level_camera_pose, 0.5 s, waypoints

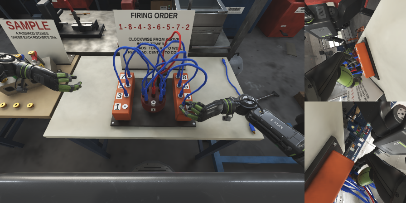R 137 461 277, -81 15 57, -58 0 -81, 9, tips 15 37 123, 23 61 126, 6 61 127, -10 43 56, -22 42 51. L -340 426 380, 67 50 55, -64 0 77, 40, tips 15 -19 125, 24 -74 125, 6 -74 126, -10 -40 66, -22 -40 59. Base. Head 0 57. Camera 1427, 0 84 54, 100 0 0
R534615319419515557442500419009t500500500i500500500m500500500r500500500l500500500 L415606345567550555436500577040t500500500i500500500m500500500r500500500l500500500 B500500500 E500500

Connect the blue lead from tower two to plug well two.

R537614317420517557441497419043t500480501i500513500m500515499r500498504l500498505 L415607345567550555436500577040r501500500
